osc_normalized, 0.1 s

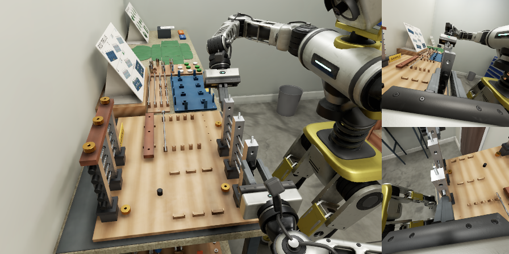R 351 -77 1024, 0 70 -72, 100 0 0, 0. L 350 190 1023, 0 -100 0, -100 0 0, 24. Base. Camera 538 584 1419, -10 -82 -57, -99 12 -1

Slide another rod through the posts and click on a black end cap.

[0.000, 0.000, 0.000, 0.000, 0.000, 0.000, 1.00, 0.000, 0.000, 0.000, 0.000, 0.000, 0.000, 0.56, 0.000, 0.000, 0.000]
